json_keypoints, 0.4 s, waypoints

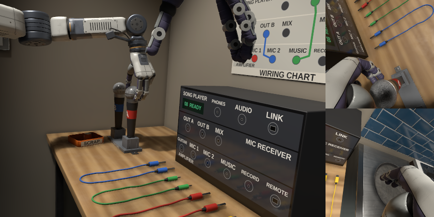R 643 -1 349, 0 0 -100, 100 0 0, 96, tips 15 -12 123, 21 106 124, 4 106 125, -13 107 122, -28 104 102. L 525 596 215, -23 41 -88, -54 70 46, 55, tips 15 -11 124, 24 -82 125, 6 -82 125, -10 -41 65, -22 -40 59. Camera 583 -385 334, 5 98 -17, 100 -4 6
{"right": {"points": [643.0, -1.3, 469.4, 584.9, -1.4, 349.4, 700.9, -1.3, 349.4], "thumb": [15.0, -12.0, 123.1], "index": [21.1, 105.6, 124.2], "middle": [4.0, 106.3, 125.3], "ring": [-12.5, 106.7, 121.6], "little": [-28.1, 104.4, 102.2]}, "left": {"points": [552.8, 546.8, 321.3, 505.0, 622.0, 232.7, 545.9, 569.1, 197.7], "thumb": [15.0, -11.4, 124.5], "index": [23.6, -82.0, 125.4], "middle": [6.1, -81.8, 125.3], "ring": [-10.1, -41.1, 64.8], "little": [-21.7, -39.6, 58.6]}}

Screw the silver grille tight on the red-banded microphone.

{"right": {"points": [643.1, -1.5, 469.9, 585.1, -1.5, 349.9, 701.1, -1.5, 349.9]}, "left": {"points": [581.6, 588.4, 321.3, 493.5, 596.9, 232.1, 560.3, 597.1, 197.7], "thumb": [15.0, -11.7, 124.5], "index": [24.3, -81.5, 125.3], "middle": [6.0, -82.2, 125.3], "ring": [-10.1, -40.5, 66.2], "little": [-21.3, -38.6, 60.0]}}
